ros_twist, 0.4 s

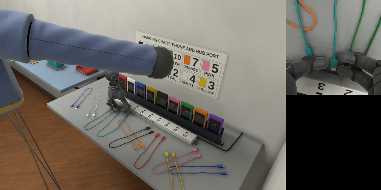R 663 -91 864, 13 -4 -99, -29 95 -7, 19, tips 0 -21 159, 15 20 160, -15 19 160. Base. Camera 39 -950 1661, 58 61 -54, 73 -69 1

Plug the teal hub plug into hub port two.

twist: {linear: {x: 0.000, y: 0.004, z: -0.011}, angular: {x: 0.00, y: 0.00, z: 0.01}}
gripper: {position: 0.019}
thumb: {thumb_x: 0.000, thumb_y: 0.000, thumb_z: 0.000}
index: {index_x: 0.000, index_y: 0.000, index_z: 0.000}
middle: {middle_x: 0.000, middle_y: 0.000, middle_z: 0.000}
cmd_vel: {linear: {x: 0.000, y: 0.000}, angular: {z: 0.000}}
